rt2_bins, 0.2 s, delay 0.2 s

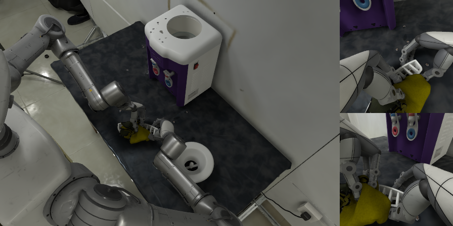R 481 -27 28, -21 54 -82, 93 36 0, 41, tips 14 21 134, 25 80 135, 6 77 135, -11 74 131. L 449 27 54, -37 -37 -85, -90 -6 42, 8, tips 15 -29 136, 25 -52 135, 9 -55 137, -11 -46 128. Base. Camera 100 -424 1088, 41 32 -85, 64 -77 1

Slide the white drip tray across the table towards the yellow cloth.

0 128 128 128 128 128 128 190 128 128 128 128 128 128 128 128 128 128 128 128 118 144 127 128 128 128 255 128 128 128 128 128 128 128 128 128 128 128 128 128 128 128
